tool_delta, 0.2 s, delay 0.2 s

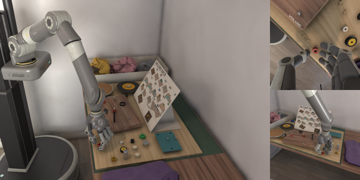R -160 912 1024, 3 100 -2, 88 -4 -47, 30, tips 0 -28 176, 30 25 178, 0 25 178, -30 25 178. Base. Camera 959, 2 50 87, 100 -3 0

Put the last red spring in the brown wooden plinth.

R500500510500500500500t500500500i500500500m500500500r500500500
